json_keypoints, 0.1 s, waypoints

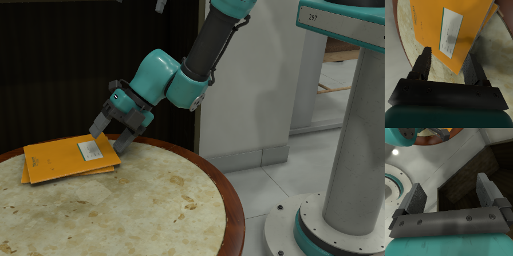R 636 -239 834, 33 15 -93, 80 -57 20, 94. L 771 -70 569, 68 3 -73, -73 -3 -69, 60. Camera 915 675 973, -38 -81 -45, -91 41 3
{"right": {"points": [595.9, -256.2, 945.5, 590.0, -206.5, 822.4, 681.3, -271.0, 844.8]}, "left": {"points": [688.4, -73.7, 656.3, 741.5, -71.0, 541.5, 799.7, -68.6, 596.5]}}

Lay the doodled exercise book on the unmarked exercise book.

{"left": {"points": [682.9, -60.6, 699.5, 717.4, -59.2, 577.8, 783.5, -56.3, 622.9]}}
